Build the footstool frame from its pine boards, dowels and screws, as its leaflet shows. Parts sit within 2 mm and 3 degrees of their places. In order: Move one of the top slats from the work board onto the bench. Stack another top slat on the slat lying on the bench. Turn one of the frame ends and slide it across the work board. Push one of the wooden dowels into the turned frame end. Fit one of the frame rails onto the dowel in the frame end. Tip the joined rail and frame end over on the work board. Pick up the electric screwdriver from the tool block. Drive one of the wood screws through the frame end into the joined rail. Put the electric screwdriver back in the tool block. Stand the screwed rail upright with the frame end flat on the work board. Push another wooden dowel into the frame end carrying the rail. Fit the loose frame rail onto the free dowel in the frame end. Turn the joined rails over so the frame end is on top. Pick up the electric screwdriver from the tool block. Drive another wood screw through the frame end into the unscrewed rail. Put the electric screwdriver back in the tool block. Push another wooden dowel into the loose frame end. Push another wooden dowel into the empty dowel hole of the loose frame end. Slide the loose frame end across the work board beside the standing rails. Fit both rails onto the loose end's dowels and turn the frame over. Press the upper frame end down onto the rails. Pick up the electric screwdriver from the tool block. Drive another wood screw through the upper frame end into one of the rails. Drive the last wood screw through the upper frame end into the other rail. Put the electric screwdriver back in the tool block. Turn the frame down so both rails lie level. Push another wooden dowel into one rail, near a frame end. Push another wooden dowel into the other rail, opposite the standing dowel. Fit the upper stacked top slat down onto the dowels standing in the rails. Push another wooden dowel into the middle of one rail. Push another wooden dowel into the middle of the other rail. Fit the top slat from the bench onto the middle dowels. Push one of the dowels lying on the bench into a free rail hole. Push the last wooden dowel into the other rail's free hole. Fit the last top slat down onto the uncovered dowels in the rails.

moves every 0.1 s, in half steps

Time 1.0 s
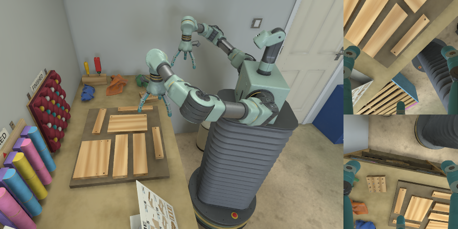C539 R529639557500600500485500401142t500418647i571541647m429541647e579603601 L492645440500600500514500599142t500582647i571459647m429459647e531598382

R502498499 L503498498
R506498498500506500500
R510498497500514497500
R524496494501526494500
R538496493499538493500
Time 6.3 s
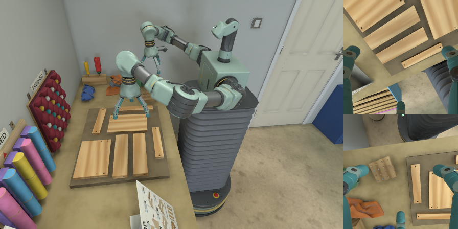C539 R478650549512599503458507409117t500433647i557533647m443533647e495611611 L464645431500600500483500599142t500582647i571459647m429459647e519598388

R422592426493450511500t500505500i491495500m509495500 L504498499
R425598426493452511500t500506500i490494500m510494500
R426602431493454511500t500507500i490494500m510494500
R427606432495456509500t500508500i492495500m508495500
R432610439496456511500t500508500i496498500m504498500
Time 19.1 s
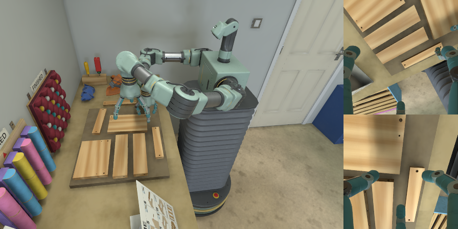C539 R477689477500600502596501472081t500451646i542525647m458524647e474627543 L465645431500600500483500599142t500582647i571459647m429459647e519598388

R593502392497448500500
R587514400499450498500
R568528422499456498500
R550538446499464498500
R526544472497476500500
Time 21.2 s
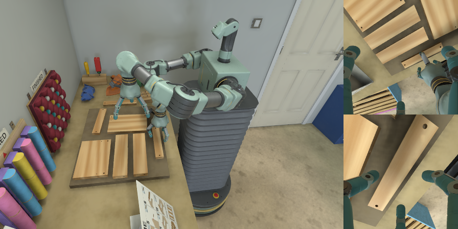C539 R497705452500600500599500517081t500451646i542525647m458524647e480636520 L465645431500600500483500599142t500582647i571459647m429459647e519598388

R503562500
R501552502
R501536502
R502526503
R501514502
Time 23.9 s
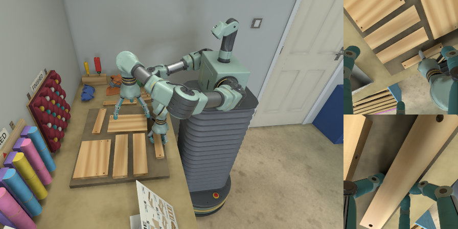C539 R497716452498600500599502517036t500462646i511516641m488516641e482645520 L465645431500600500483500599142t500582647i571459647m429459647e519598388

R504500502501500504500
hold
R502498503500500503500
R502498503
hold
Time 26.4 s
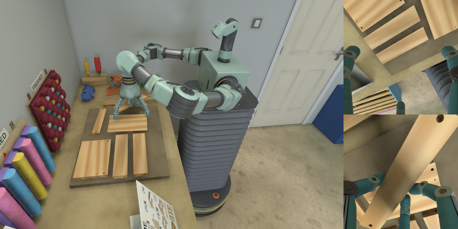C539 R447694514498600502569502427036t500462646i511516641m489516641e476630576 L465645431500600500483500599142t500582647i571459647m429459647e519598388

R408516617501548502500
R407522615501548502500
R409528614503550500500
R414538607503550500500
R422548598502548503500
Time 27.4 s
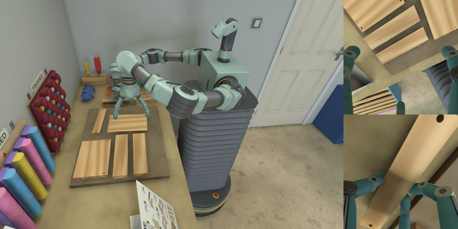C539 R418714549500600504518504402036t500462646i511516641m489516641e479641582 L464645431500600500483500599142t500582647i571459647m429459647e519598388

R504538499
R504524499
hold
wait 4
R504496499
hold
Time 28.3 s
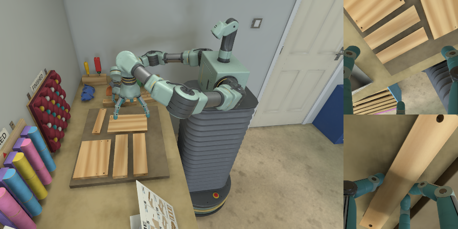C539 R419718548499600504518504402036t500462646i511516641m489516641e479644581 L464645431500600500483500599142t500582647i571459647m429459647e519598388

R504496499
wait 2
Rt500514496i495493497m505493497
Rt500501500i499500500m501500500
Rt500498500i501501500m499501500
Rt500497500i503501500m497501500
Rt500497499i504501500m496501500
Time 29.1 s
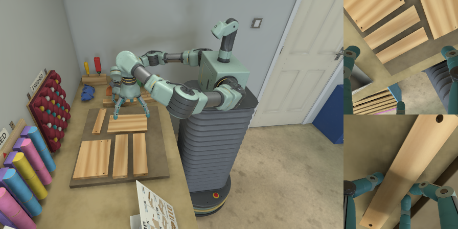C539 R419718548499600504518504402040t500459647i512518641m488518641e479644581 L464645431500600500483500599142t500582647i571459647m429459647e519598388

Rt500493500i515505503m485505503
Rt500487500i524507504m475507504
Rt500491500i524506504m476506504
Rt500497500i517503502m483503502
Rt500503500i509501501m491501501
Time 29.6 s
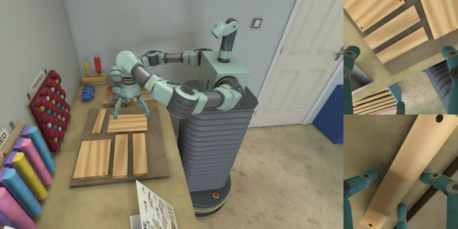C539 R419718548499600504518504402079t500448646i539524646m461524646e479644581 L464645431500600500483500599142t500582647i571459647m429459647e519598388

Ri505500501
Rm497500501
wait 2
R503490498
R503478498
R503462498
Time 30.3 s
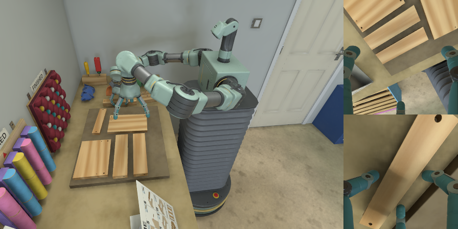C539 R419717548499600504518504402082t500451647i542524647m458524647e479644581 L464645431500600500483500599142t500582647i571459647m429459647e519598388

R504452499
R503444498
R503444498
R503446498
R504452499
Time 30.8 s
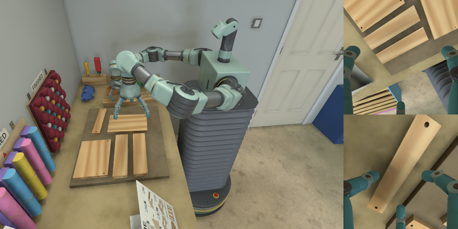C539 R419706547499600504518504402082t500451647i542524647m458524647e479637583 L465645431500600500483500599142t500582647i571459647m429459647e519598388

R503464500
R503478500
hold
hold
hold
Ri501501500
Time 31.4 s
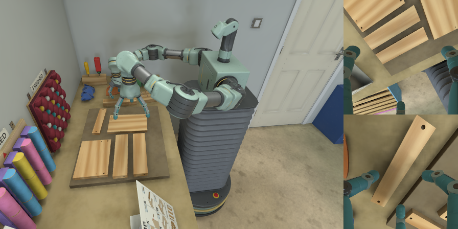C539 R419702547499600504518504402082t500451647i542524647m458524647e478635584 L464645431500600500483500599142t500582647i571459647m429459647e519598388

Rt500491501i509505501m492505501
Rt500470498i527515498m474515498
Rt500452489i543525489m457525489
Rt500453482i544526481m456526481
Rt500467482i530518482m469518482
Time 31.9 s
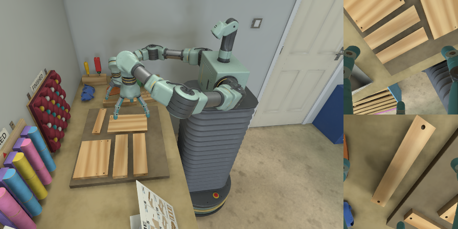C539 R419702547499600504518504402142t500401635i586550636m414550637e478635584 L464645431500600500483500599142t500582647i571459647m429459647e519598388

hold
hold
hold
hold
R505496494500492500500
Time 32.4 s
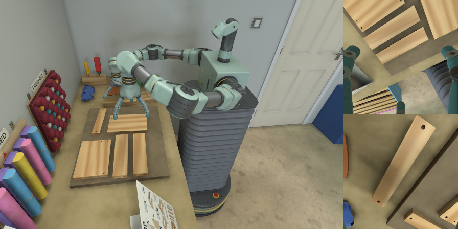C539 R419702547499600504518504402142t500390627i593554630m405555629e478635584 L464645431500600500483500599142t500582647i571459647m429459647e519598388

R509492485500482500500
R515486463499464498500
R521480443499450498500
R529476417498438497500
R535472402499432498500
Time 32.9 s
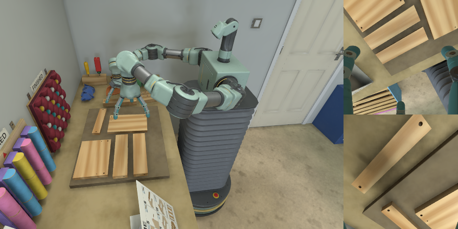C539 R422699536500600503549503413142t500390627i593554630m405555629e477633581 L464645431500600500483500599142t500582647i571459647m429459647e519598388

R538472392499428498500
R540472388499426498500
R539476387498426497500
R540480385498426497500e486496420
R539486387498426497500
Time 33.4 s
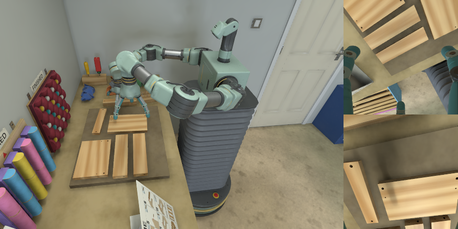C539 R430694511500600502588501453142t500390627i593554630m405555629e474629568 L465645431500600500483500599142t500582647i571459647m429459647e519598388

R538492389497426500500
R536504396497428500500
R533516406497432500500
R526528426497442500500
R519540450497454500500
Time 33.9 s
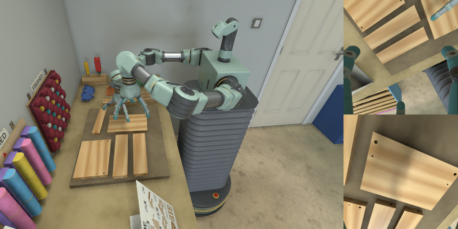C539 R437697490500600500600500503142t500390627i593554630m405555629e473629551 L465645431500600500483500599142t500582647i571459647m429459647e519598388

R512544476498470501500
R508542491500484500500
R503526500
hold
R501500502
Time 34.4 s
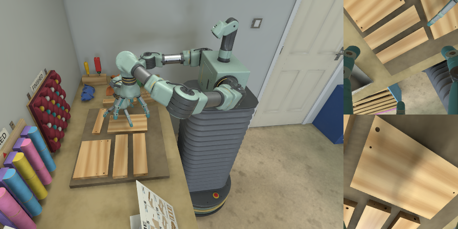C539 R438704488500600500599500513142t500390627i593554630m405555629e474634548 L464645431500600500483500599142t500582647i571459647m429459647e519598388

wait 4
R501498504
hold
hold
R504518505498498501500
R505540504
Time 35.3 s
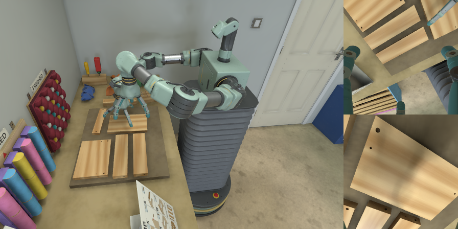C539 R438706488500600500599500513142t500390627i593554630m405555629e474634548 L465645431500600500483500599142t500582647i571459647m429459647e519598388

R506562505
R504566505
R502556503
R504540502
R504520502
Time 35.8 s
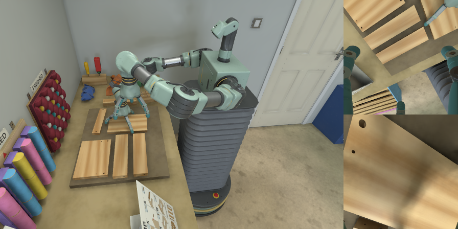C539 R438718488500600500599500513142t500390627i593554630m405555629e475643547 L464645431500600500483500599142t500582647i571459647m429459647e519598388

hold
hold
R501498502
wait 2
Rt500505503i496497503m504497503
Rt500506504i495497504m505497504
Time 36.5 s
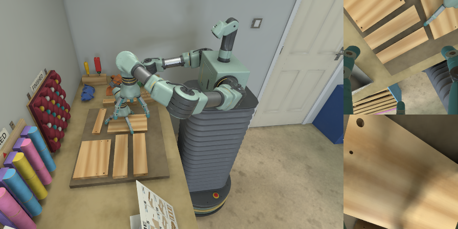C539 R438719488500600500599500513142t500391628i593554631m406555629e475644547 L465645431500600500483500599142t500582647i571459647m429459647e519598388

Ri495497503m505497503
Rt500505504i495497503m505497503
Rt500504504i496498503m505497503
Rt500504504i501501500m499501500
Rt500501501i495498503m504498503
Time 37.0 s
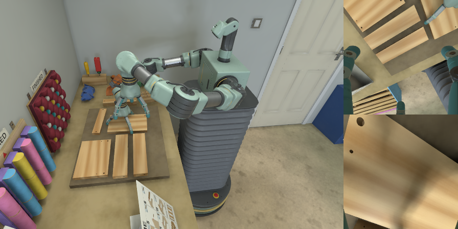C539 R438719488499600500599501513142t500398633i589551633m410551633e475643547 L465645431500600500483500599142t500582647i571459647m429459647e519598388

Rt500506503i486492508m513494508
Rt500512506i477487512m522488512
Rt500514507i477487512m524487512
Ri477489511
Rt500512506m523490511
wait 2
R512500519500494500500
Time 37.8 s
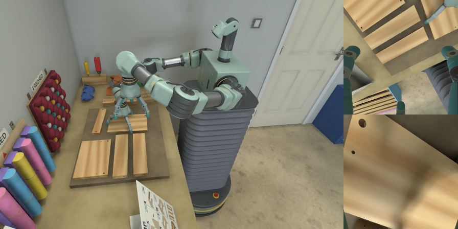C539 R438718488500600500599500513142t500402635i586548635m413548635e475643547 L465645431500600500483500599142t500582647i571459647m429459647e519598388

R521502534500486500500
R528502546500472500500t500510505i477491511m524491511
R531502547500462500500
R532502541500454500500
R531502534498450501500
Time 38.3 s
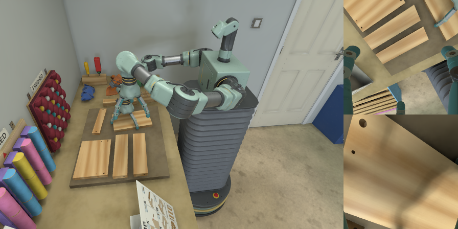C539 R443718496500600500594500535142t500401635i585548636m412547635e474642556 L465645431500600500483500599142t500582647i571459647m429459647e519598388

R531502527498448501500i478492510m526493512
R529502521498446501500
R528502516500446500500
R529502515500446500500
R528502514500446500500m527494512
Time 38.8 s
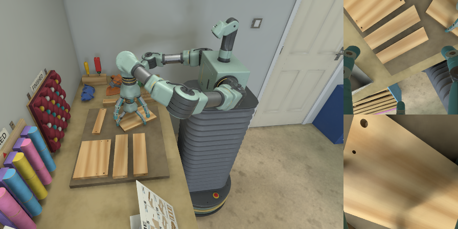C539 R448718500500600500574500567142t500402635i585548636m412547635e474640562 L465645431500600500483500599142t500582647i571459647m429459647e519598388

R530502512498446501500
R531502511498446501500
R533502510500446500500t499509504
R532502508500446500500
R533502507500446500500t499508504i478490510m528495512
